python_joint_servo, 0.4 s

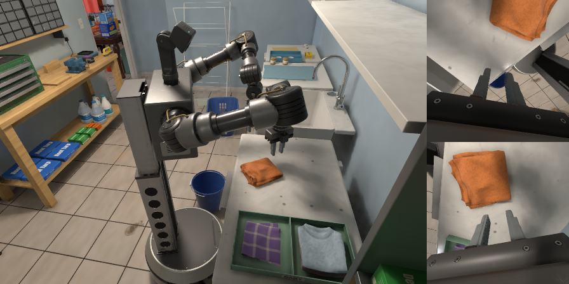R joints 114 21 -110 112 -71 16 72, 481 -147 1015, 0 1 -100, 95 30 1, 31. L joints 113 8 -105 118 -69 15 127, 417 54 1015, 1 0 -100, -95 -30 -1, 28. Torso joints 740. Base. Camera 148 -1001 1713, 5 81 -58, 99 -9 -4
right.servo_j([1.982, 0.367, -1.924, 1.957, -1.236, 0.278, 1.265])
right.gripper.move(0.031)
left.servo_j([1.978, 0.140, -1.824, 2.058, -1.211, 0.260, 2.219])
left.gripper.move(0.028)
torso.move(0.740)
base.move(0.000, 0.000, 0.000)

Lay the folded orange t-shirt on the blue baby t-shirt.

right.servo_j([1.923, 0.283, -1.941, 1.853, -1.228, 0.275, 1.243])
left.servo_j([1.976, 0.145, -1.826, 2.056, -1.210, 0.259, 2.213])
